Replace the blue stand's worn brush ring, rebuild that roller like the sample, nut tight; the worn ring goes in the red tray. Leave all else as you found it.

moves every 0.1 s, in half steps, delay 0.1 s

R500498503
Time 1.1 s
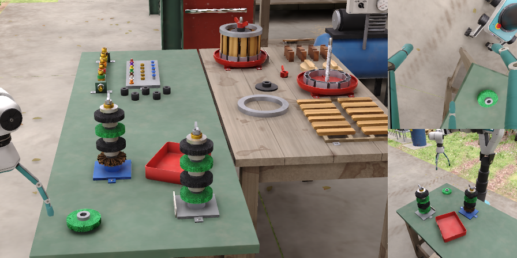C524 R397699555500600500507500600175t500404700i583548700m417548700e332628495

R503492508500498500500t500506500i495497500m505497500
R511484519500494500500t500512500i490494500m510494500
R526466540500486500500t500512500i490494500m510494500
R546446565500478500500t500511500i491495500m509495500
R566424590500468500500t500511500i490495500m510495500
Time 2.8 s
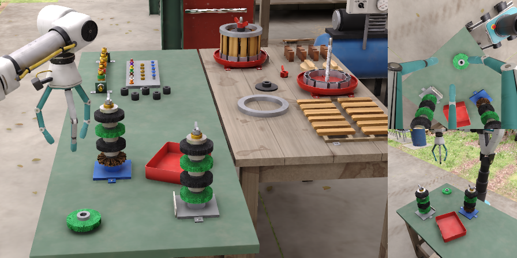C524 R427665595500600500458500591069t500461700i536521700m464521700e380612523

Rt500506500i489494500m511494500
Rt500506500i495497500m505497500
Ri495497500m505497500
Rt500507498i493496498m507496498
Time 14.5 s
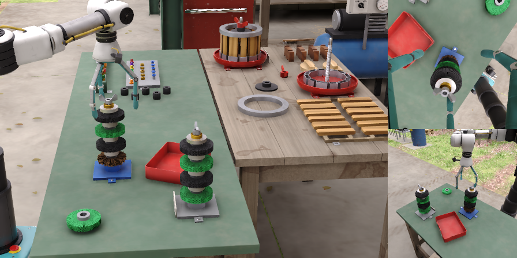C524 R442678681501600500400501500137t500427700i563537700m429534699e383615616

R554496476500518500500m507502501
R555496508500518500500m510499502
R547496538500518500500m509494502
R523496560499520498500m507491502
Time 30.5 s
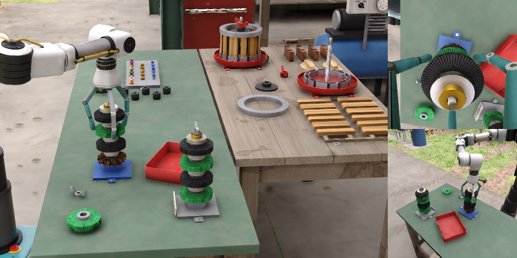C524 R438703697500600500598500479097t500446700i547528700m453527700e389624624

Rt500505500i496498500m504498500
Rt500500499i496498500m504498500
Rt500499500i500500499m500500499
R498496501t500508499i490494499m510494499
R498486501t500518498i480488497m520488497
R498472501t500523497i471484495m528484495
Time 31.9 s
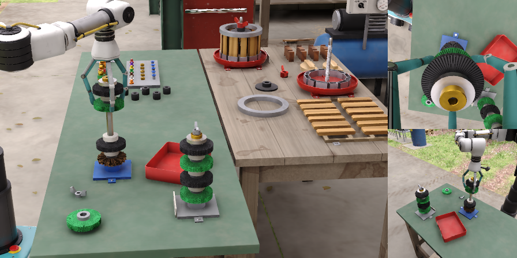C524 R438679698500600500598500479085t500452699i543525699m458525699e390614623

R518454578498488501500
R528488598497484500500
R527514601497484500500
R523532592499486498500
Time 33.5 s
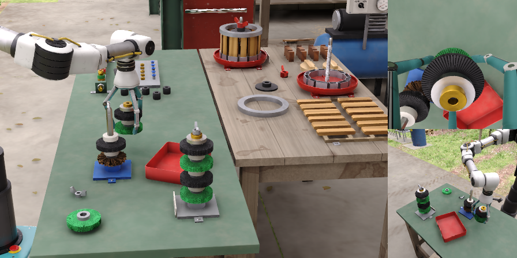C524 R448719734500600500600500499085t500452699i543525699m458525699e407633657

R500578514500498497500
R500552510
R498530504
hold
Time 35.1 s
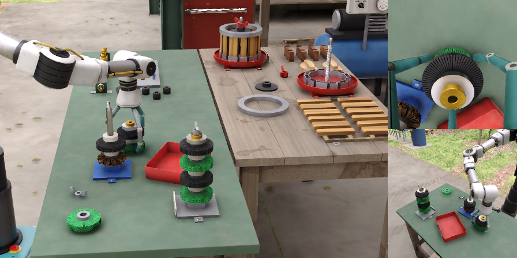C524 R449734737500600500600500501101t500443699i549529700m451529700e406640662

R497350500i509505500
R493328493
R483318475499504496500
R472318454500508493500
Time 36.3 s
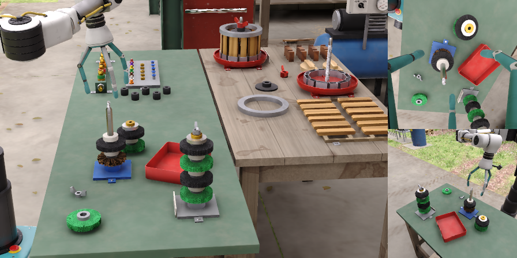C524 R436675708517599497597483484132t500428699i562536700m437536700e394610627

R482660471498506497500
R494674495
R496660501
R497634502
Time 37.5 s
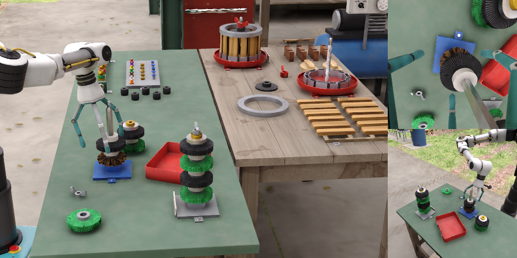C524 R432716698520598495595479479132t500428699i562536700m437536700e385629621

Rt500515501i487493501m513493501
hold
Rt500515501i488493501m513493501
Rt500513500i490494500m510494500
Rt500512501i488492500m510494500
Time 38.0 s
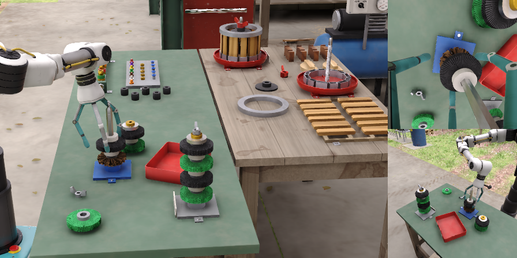C524 R432716699520598495595479479103t500444700i551530701m450529701e385629621

Rt500510501m511494500
Rt500509501i488495500m511496500
R495498503t500510500
Rt500510500
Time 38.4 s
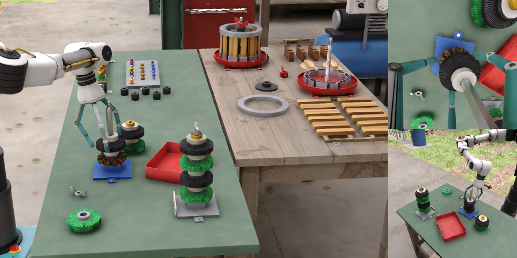C524 R432716698521598495595479479090t500459701i551527701m451527701e385629621

Rt500510500
hold
hold
Rt500510499
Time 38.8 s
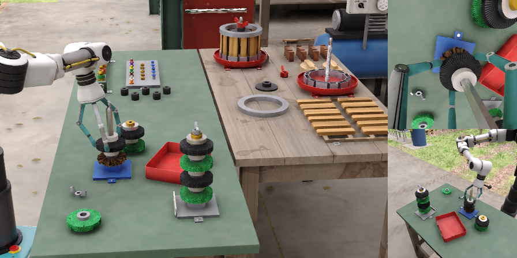C524 R432716699520598495595479479083t500470702i550528701m451527701e385629621

hold
R497496502
R500488503t500507499i488493500m512494500
R500474503
R500446503
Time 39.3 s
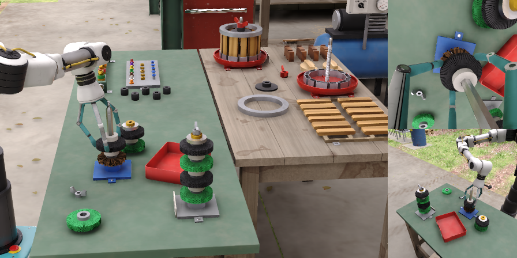C524 R432715699520598495595479479083t500472702i550529701m451528701e385629621

R498418501
R498390501
R498370501
R498358501e502430486
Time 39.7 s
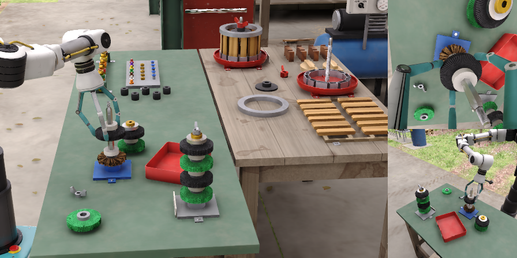C524 R432704699520598495595479479082t500472702i550529701m451528701e385625620

R497354502
R497354502
R500360500
R508380484500504500500
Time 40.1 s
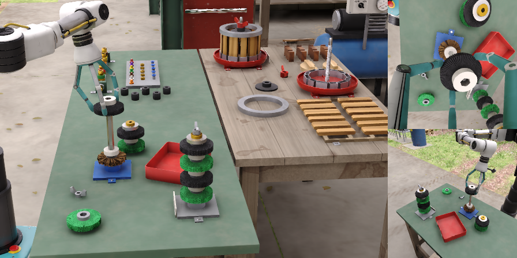C524 R432682699521598495595479479082t500472702i550528701m451528701e386614619

R520410462500506500500
R533450433500512500500
R544486413500514500500
R546518409500516500500
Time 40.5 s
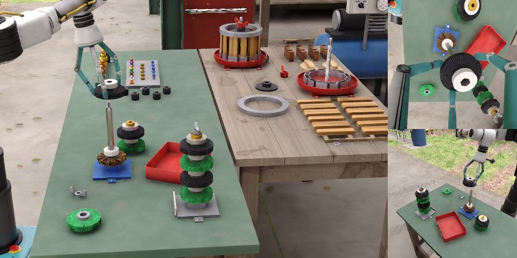C524 R435669692520598495595479475082t500472702i550528701m451528701e385608617

R542542414500516500500
R538568422499514498500
R537592425499514498500
R537614425499512498500
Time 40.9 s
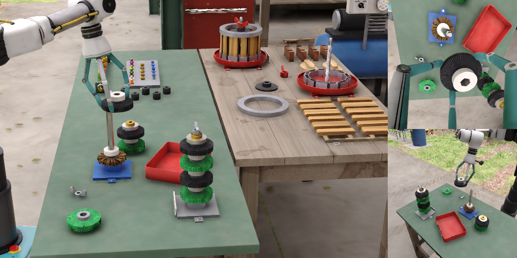C524 R442676679519598494592480468082t500472702i550528701m451528701e378610612

R537624425499512498500
R536632426499512498500
R535632429499512498500
R535634431499512498500
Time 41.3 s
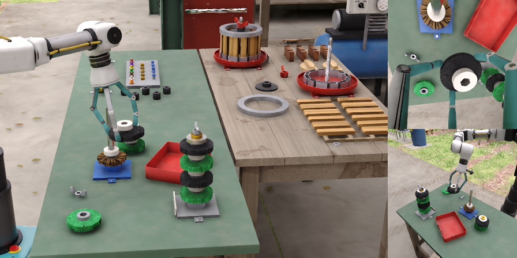C524 R448695667519598492590479462082t500472702i550528701m451528701e374616609

R533636433499512498500e492542503
R531640439499512498500
R526638447499510498500
R518628460
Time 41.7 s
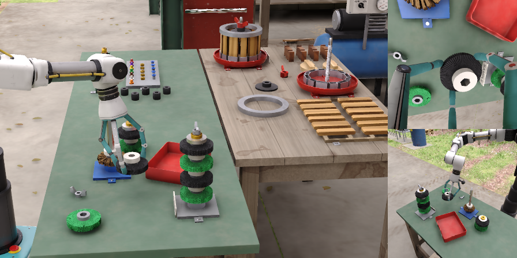C524 R454716657518598491587479456082t500472702i550528701m451528701e372623609

R512608472499504498500
R504582485
R501554494
R497530500
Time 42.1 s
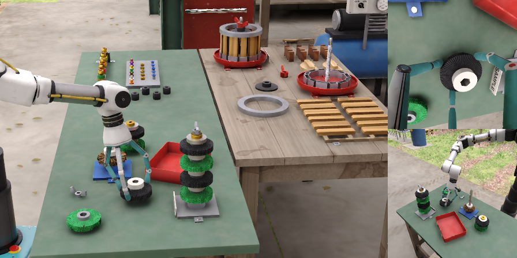C524 R456733652518598490586479454082t500472702i550528701m451528701e374630612

R498512501
hold
hold
hold
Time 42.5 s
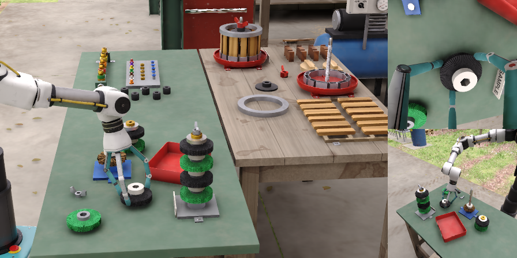C524 R456736652519598490586479454082t500472702i550528701m451528701e374632613

Rt500491500i509505500m491505500
Rt500492500i512507499m488507499
Rt500492500i513507499m487507499
R498498501t500494499i505503499m494503499
Rt500495498i498499499m501500499
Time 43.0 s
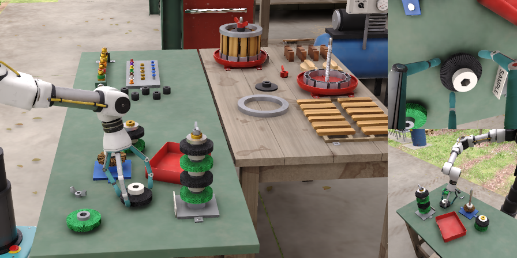C524 R456736652519598490586479454105t500464702i561535700m440535701e374632613

Rt500498498m503498499
Rt500501499i497499500
Rm501499500
Rt500502500i499500500
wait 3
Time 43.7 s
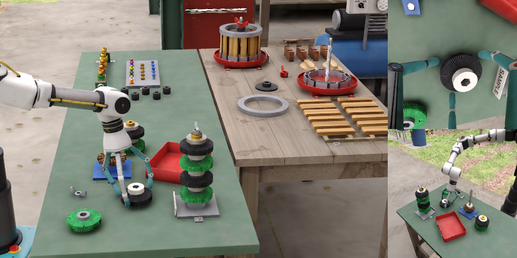C524 R456736652519598490586479454102t500462700i558534700m442533700e374632613

R500482503
R500462503
R498424504
R496390508
R487358526500496500500
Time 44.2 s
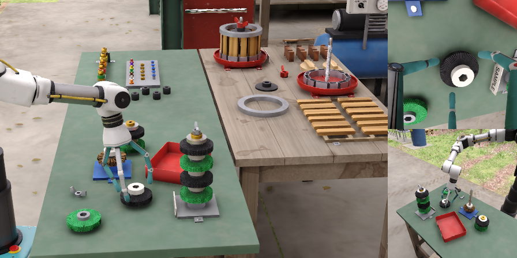C524 R456730652519598490586479454102t500462700i558534700m442533700e373630612

R472342551501492502500
R458338576501488502500
R451340593500484500500
R443344604498482501500
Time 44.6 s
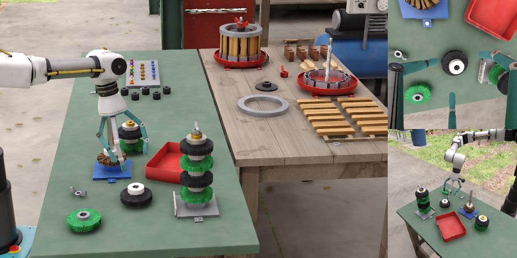C524 R452707660519598491588479457102t500462700i558534700m442533700e372622609

R442348609498482501500e527446510
R440350613500482503500
R439360614500480503500
R434396622498478501500
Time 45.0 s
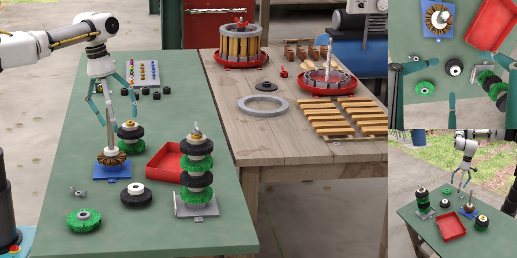C524 R444684676520598493592479466102t500462700i558534700m442533700e375614610

R432448626498478501500
R441530610498482501500
R455598586501486502500
R469652554
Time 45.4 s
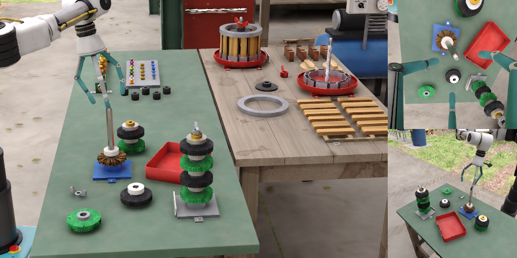C524 R435678694521598494595479476102t500462700i558534700m442533700e384611616

R480676531503494500500
R489684515
R493680507
R495660503e491564511
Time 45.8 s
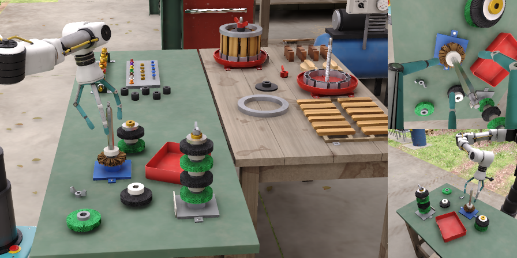C524 R432704699520598495596480479102t500462700i558534700m442533700e386622620

R496632501e491554511
R497598502
R497572502
R497544502
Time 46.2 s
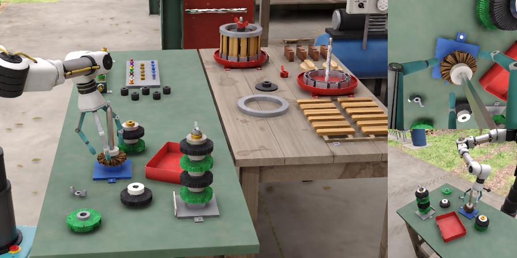C524 R432724699520598496596479479102t500462700i558534700m442533700e385632622

hold
hold
hold
hold
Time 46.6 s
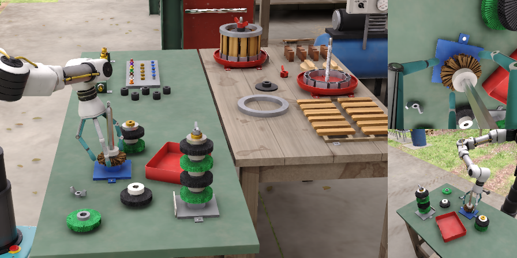C524 R432728699520598496596479479102t500462700i558534700m442533700e384634622

hold
Rt500507501i487493501m513493501
hold
Rt500507501i488493500m512493500
Rt500508500i488493500m512494500
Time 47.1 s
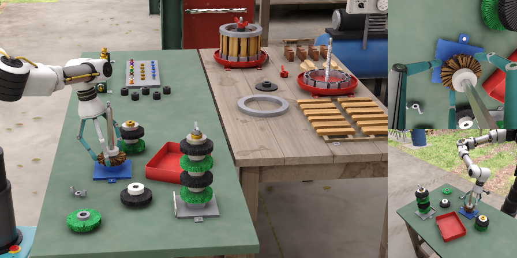C524 R432728699520598496596479479085t500469701i550529701m450528700e384634622

Rt500509500i488494500m513494500
Rt500510499
Ri488495500
hold
hold
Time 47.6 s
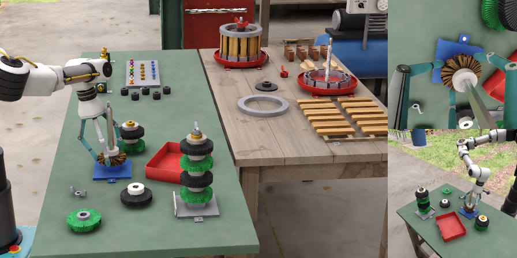C524 R432728699520598496596479479082t500473702i550529701m450529701e384634622

R498488501
R498474501
R500446503
R500420503
R500392503
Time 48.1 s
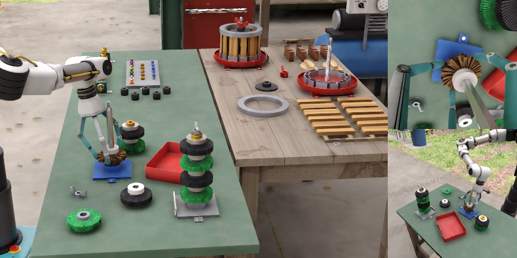C524 R432726699520598496596479479082t500473702i550529701m450529701e384633622

R500374503
R498362501
R497356502
R497354502
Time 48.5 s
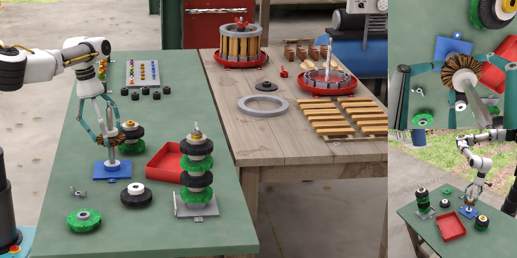C524 R432709699520598496596479479082t500473702i549529701m450528701e385626620

R498354504
R498354504
R500358503
R508370504498504501500
